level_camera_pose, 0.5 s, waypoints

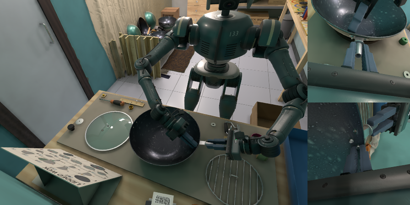R 109 652 391, 69 45 -57, 48 -87 -10, 7. L 180 643 383, -84 42 35, 39 1 92, 14. Base. Camera 748, -7 69 72, 100 10 0
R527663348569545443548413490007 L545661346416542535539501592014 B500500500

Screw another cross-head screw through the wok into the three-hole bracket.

R528663347565554447509425435005 L545661346416542536539500592000
